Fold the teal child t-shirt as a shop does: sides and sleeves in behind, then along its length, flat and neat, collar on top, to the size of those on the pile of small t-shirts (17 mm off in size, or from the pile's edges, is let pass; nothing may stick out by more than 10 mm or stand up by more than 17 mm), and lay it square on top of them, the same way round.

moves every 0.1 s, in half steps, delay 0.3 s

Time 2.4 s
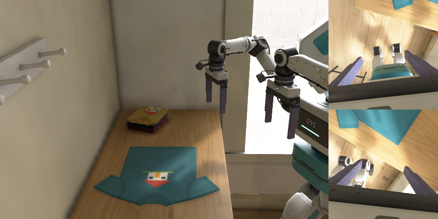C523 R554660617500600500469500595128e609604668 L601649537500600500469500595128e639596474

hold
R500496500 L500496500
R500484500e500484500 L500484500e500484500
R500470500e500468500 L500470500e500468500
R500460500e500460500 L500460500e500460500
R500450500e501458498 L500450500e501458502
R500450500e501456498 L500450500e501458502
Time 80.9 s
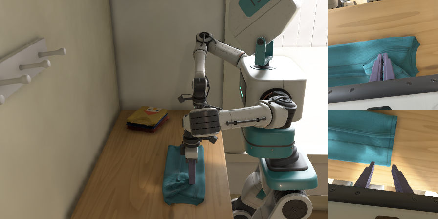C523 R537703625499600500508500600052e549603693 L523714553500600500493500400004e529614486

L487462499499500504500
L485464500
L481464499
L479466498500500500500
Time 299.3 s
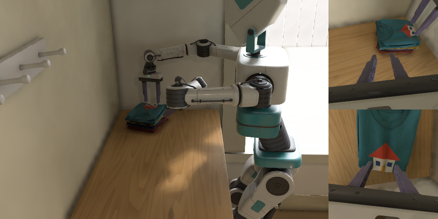C523 R478694722500600499408501539067e552620728 L498685663443569545538474589040e511624564

R499510496
R499512496
R497514497
R499516498
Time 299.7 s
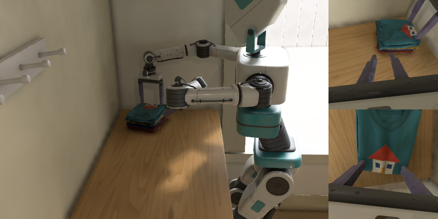C523 R477696721500600499408501539110e551621727 L498685663443569545538474589040e511624564

R500516500
R500516500
R500514500
R500512500
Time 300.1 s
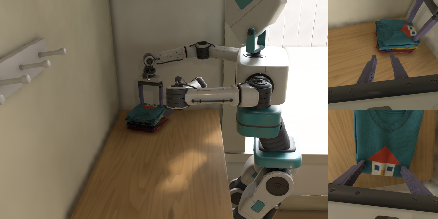C523 R477699721500600499408501539110e551623727 L498685663443569545538474589040e511624564

R500510500
R500508500
R500508500
hold
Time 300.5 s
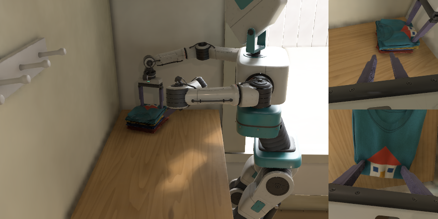C523 R477702721500600499408501539110e551624727 L498685663443569545538474589040e511624564

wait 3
R500500500
hold
hold
R500504500
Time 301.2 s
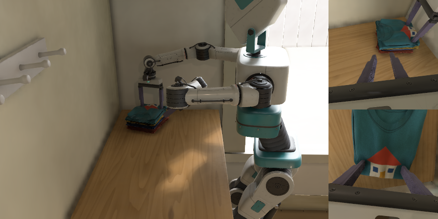C523 R477702721500600499408501539110e551624727 L498685663443569545538474589040e511624564

hold
R500500500
hold
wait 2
R500502500500500500508
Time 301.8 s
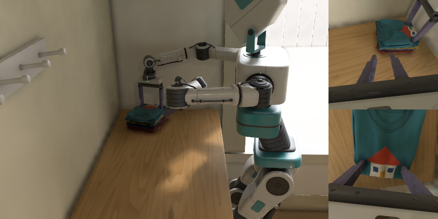C523 R477701721500600499408501539110e551624727 L498685663443569545538474589040e511624564

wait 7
R500502500500500500507
hold
hold
hold
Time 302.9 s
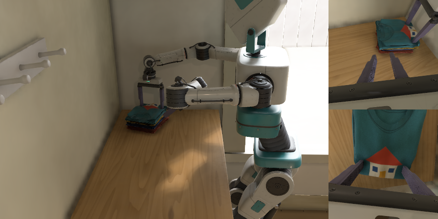C523 R477701721500600499408501539118e551624727 L498685663443569545538474589040e511624564

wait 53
R500508500500500500503
R502514501
R502514501
R501514502
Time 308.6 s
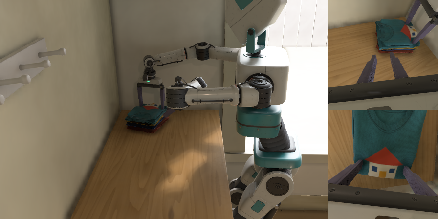C523 R477701721500600499408501539125e551624727 L498685663443569545538474589040e511624564

R501514502
R502514499
hold
hold
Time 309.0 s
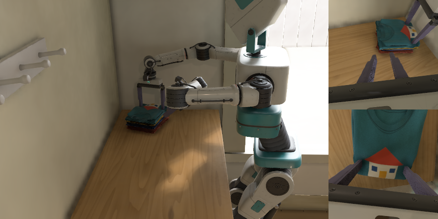C523 R477702721500600499408500539127e551624727 L498685663443569545538474589040e511624564

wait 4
R502510501
R502504501
R501496502
R500488500
R500480500
R500474500
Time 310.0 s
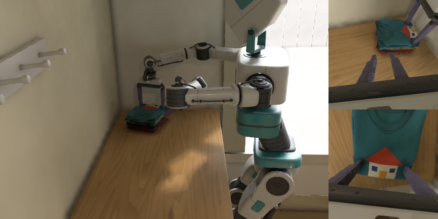C523 R477702721500600499408500539127e551624727 L498685663443569545538474589040e511624564

R501474502
R501480502
R501486502
R501490502
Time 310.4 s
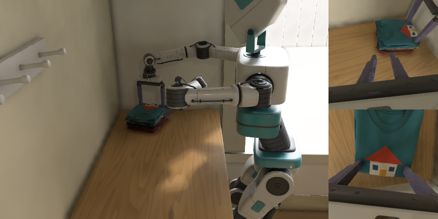C523 R477698721500600499408501539128e551622727 L498685663443569545538474589040e511624564

R501494502
hold
hold
hold
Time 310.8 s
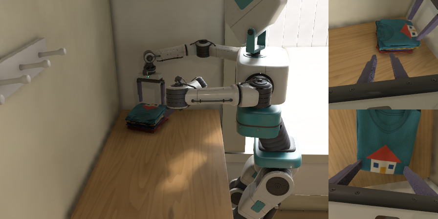C523 R477694721500600499408501539128e552621728 L498685663443569545538474589040e511624564

R499496498500496500493 L498500501500500500493
R499492496501492502500 L497500503
R497488495502488501500 L493502506498500499500
R496486493503484503500 L492502508
R493484489503480503493 L490502509496502499493
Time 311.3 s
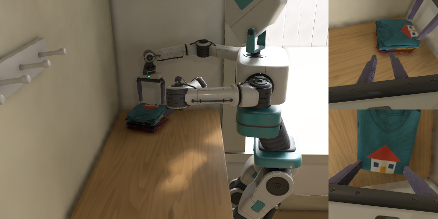C523 R477694721500600499408501538128e552620728 L498685663443569545538474589040e511624564

R491484490503476503500 L488502509495502497500
R488488487503472505493 L486504510495500497493
R485494483506470507500 L486504510495500497500
R483496484508470506493 L488504509495502497493
